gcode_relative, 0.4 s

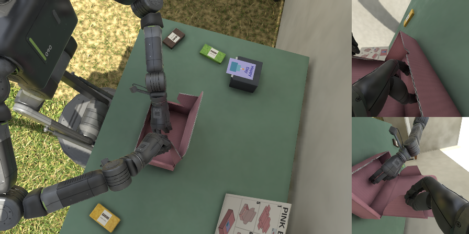R 476 -173 188, 61 22 -76, -8 97 21, 0, tips 15 42 124, 24 50 125, 6 50 125, -10 41 61, -21 41 55. L 432 -59 18, 35 -1 -94, -10 99 -5, 61, tips 13 -8 124, 23 -83 125, 6 -83 125, -10 -40 65, -21 -39 59. Base. Camera 544 -383 1153, -7 32 -94, 96 29 3

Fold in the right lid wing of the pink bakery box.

T1 G91 G1 X-5.6 Y-34.9 Z-11.0 A6.2 B10.3 C3.9 S0.0
T2 G91 G1 X-0.2 Y-0.1 Z-0.3 A0.0 B0.0 C0.0 S59.1
